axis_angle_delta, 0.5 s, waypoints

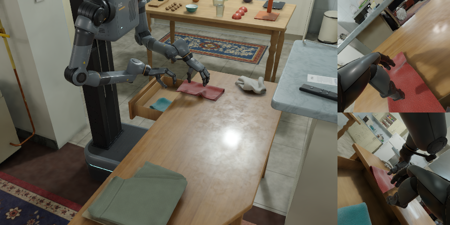R 349 15 770, 54 7 -84, 75 41 52, 38, tips 17 19 124, 26 74 125, 6 74 125, -15 74 121. L 494 74 777, 7 -2 -100, -99 11 -7, 79, tips 17 0 124, 28 -95 124, 6 -95 125, -17 -94 121. Base. Camera 946 -1441 1657, -32 76 -57, 93 37 -1

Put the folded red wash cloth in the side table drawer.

right position: 0.0 -0.1 0.1; gripper: 3.8; thumb: 0.0 0.0 0.0; index: 0.0 0.0 0.0; middle: 0.0 0.1 0.0; ring: 0.0 0.0 0.0
left position: -5.5 3.3 1.4; rotation: -0.14 -0.72 -0.68 14.4; gripper: 6.7; thumb: 0.0 -0.5 0.0; index: 0.0 0.8 0.1; middle: 0.0 0.8 0.0; ring: 0.0 0.9 0.0
base: -0.1 0.0 0.0
